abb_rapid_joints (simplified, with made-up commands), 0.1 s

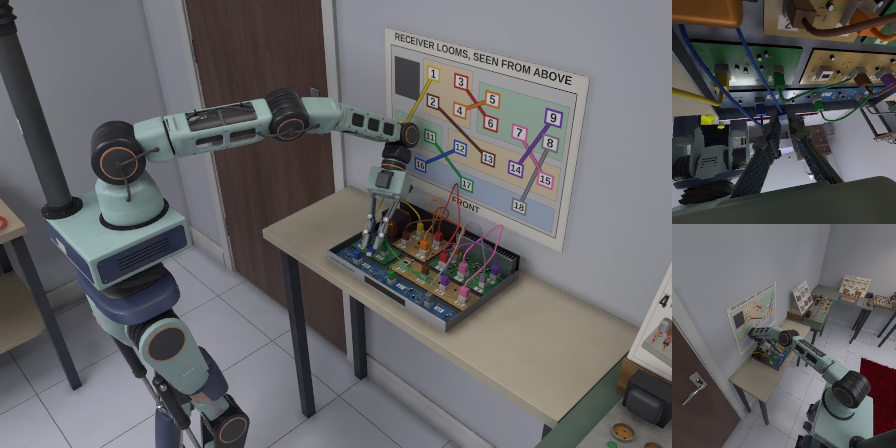R joints 23 84 23 39 133 -101 -25, 503 -255 82, -65 -27 -71, 37 -93 0, 15. Torso joints 444. Base. Camera -384 -1221 991, 52 65 -55, 75 -65 -6
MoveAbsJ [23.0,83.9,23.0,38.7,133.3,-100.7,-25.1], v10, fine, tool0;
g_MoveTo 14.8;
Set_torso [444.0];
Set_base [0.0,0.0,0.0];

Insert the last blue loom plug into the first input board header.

MoveAbsJ [26.9,75.4,25.1,49.3,134.7,-96.7,-22.2], v500, fine, tool0;
g_MoveTo 0.0;
Set_base [0.1,-0.2,0.0];
